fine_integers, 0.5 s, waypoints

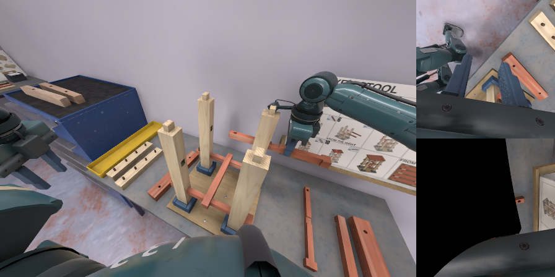R 495 -150 301, 0 -2 -100, 98 -21 0, 18. L 201 429 351, -1 0 -100, 97 24 -1, 37. Base. Head 15 41. Camera 111 22 631, 73 20 -65, 26 -97 0
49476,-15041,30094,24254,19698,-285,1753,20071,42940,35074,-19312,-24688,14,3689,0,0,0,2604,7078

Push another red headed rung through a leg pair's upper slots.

49476,-15042,30094,24255,19703,-279,4753,20065,42959,35068,-19309,-24691,15,3688,6,5,1,2594,7079
